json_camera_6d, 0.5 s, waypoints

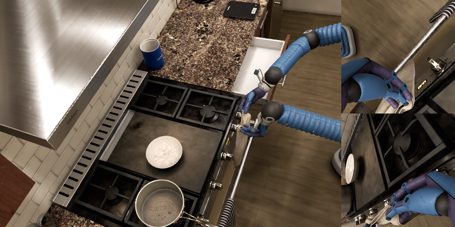R 370 -10 1582, -42 76 -50, -48 28 83, 0, tips 14 36 143, 22 50 143, 5 50 143, -11 42 138. L 343 76 1513, -61 6 79, -65 -61 -45, 0, tips 11 -40 143, 23 -39 141, 7 -50 146, -11 -43 138. Camera 2310, -17 -59 -79
{"right": {"position": [0.370, -0.010, 1.582], "rotation": [-0.769, -0.587, -0.252, -0.485, 0.279, 0.829], "gripper": 0.000, "thumb": [0.014, 0.036, 0.143], "index": [0.022, 0.050, 0.143], "middle": [0.005, 0.050, 0.143], "ring": [-0.011, 0.042, 0.138]}, "left": {"position": [0.343, 0.076, 1.513], "rotation": [-0.454, 0.790, -0.412, -0.652, -0.610, -0.450], "gripper": 0.000, "thumb": [0.011, -0.040, 0.143], "index": [0.023, -0.039, 0.141], "middle": [0.007, -0.050, 0.146], "ring": [-0.011, -0.043, 0.138]}}

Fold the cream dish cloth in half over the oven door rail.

{"right": {"position": [0.395, 0.018, 1.603], "rotation": [-0.828, -0.545, -0.133, -0.373, 0.357, 0.856], "gripper": 0.000, "thumb": [0.017, 0.065, 0.138], "index": [0.019, 0.034, 0.135], "middle": [0.005, 0.040, 0.138], "ring": [-0.011, 0.042, 0.138]}, "left": {"position": [0.375, 0.102, 1.525], "rotation": [-0.454, 0.790, -0.412, -0.652, -0.610, -0.450], "gripper": 0.000, "thumb": [0.016, -0.059, 0.140], "index": [0.020, -0.033, 0.138], "middle": [0.006, -0.038, 0.140], "ring": [-0.010, -0.043, 0.138]}}
